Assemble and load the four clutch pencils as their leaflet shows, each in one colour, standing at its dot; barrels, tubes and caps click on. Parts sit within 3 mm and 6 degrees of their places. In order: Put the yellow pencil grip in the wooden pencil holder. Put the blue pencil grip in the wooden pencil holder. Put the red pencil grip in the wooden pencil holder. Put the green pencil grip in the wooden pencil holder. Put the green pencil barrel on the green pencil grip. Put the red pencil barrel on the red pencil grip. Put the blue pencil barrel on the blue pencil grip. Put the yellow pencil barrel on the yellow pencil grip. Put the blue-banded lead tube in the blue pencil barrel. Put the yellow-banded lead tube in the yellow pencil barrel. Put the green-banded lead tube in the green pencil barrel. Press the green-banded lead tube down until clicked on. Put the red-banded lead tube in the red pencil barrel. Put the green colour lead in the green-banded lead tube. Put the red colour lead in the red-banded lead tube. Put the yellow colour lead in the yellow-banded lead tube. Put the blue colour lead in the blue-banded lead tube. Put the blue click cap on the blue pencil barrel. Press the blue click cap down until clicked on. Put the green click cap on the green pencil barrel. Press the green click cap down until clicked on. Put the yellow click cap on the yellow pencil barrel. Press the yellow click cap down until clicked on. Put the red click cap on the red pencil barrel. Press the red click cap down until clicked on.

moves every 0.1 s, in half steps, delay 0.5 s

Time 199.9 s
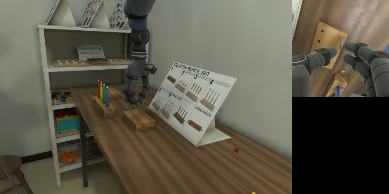C519 R495573442500600500435500424013t500482676i515517678m485517678e515441345

hold
Rt500509499i500490497
hold
hold
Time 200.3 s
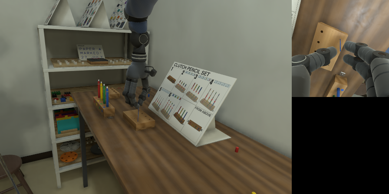C519 R495574442500600500434500424013t500482676i515517678m485517678e515442345

Ri500496499
hold
Ri500497499
Ri500497499
Rt500501500i500496499
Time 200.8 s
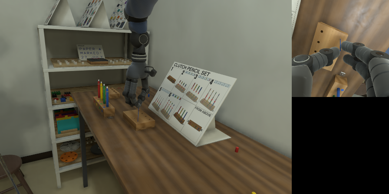C519 R495574442500600500435500424000t500490675i515508676m485517678e515442345

hold
Rt500502500
Ri500497498
hold
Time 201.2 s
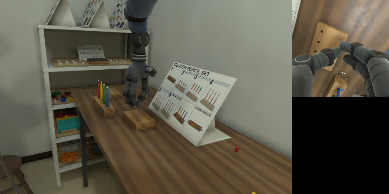C519 R495574442500600500434500424000t500490676i515506675m485517678e515442345

R497494500
R496486502
R495474503t500499499i500502501
R495462503i500504502
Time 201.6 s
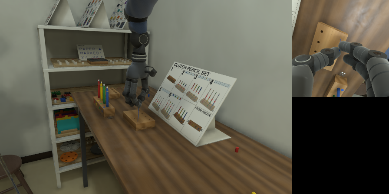C519 R495574442500600500434500424000t500490676i515505675m485517678e515442345

R495454503
R489448507i500501500
R497500500
Ri500499499
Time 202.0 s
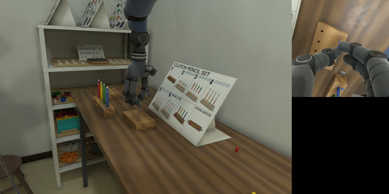C519 R495571442500600500434500424000t500491676i515504674m485517678e514441345

Ri500499500
hold
hold
R496494499t500494502i500509503m500498500
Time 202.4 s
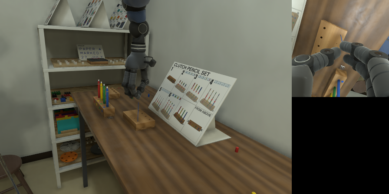C519 R494565443500600501435501424000t500490675i515507675m485517678e513438344

R497492500t500492502i500511503m500501500
R500484497t500493501m500501500
R500478494m500501500
hold
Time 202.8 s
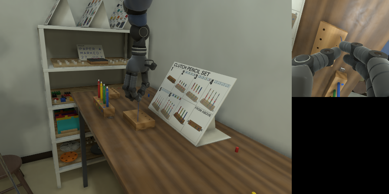C519 R494567443500600500435500424000t500490675i515506675m485517678e514439344

R498494499
R499500502
R499500502
hold
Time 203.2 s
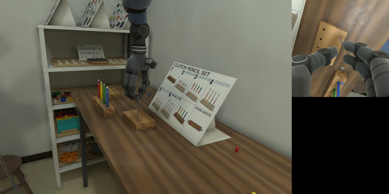C519 R495565442500600500435500424012t500482677i515516678m485517678e513438342

hold
R495508496498498499500e502502501
R495520493e504508501
R495528496e507516504
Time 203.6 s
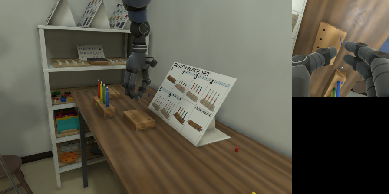C519 R495565442500600500435500424013t500482676i515517678m485517678e513438342

R497528500
R497524500
R497520500
R497510500
R497504500
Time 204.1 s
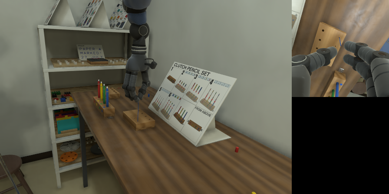C519 R495568441500600500435500424013t500482676i515517678m485517678e514439343

hold
hold
hold
Rt500508499i500489497
